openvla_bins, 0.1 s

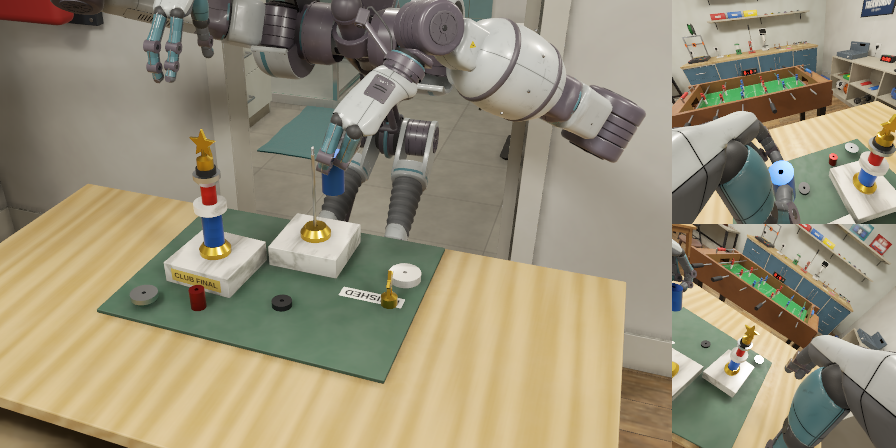R -270 -297 1286, 1 86 51, -36 48 -80, 119, tips 21 -14 152, 30 130 154, 6 130 155. L -5 -92 1101, -37 71 60, 37 -47 80, 16, tips 25 -32 133, 26 -83 135, 9 -56 79. Camera 1558, -1 -86 -51

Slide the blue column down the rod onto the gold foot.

128 128 128 128 128 128 255 128 128 128 128 128 128 128 128 128 123 111 136 128 128 128 2 128 128 128 128 128 128 128 128 128
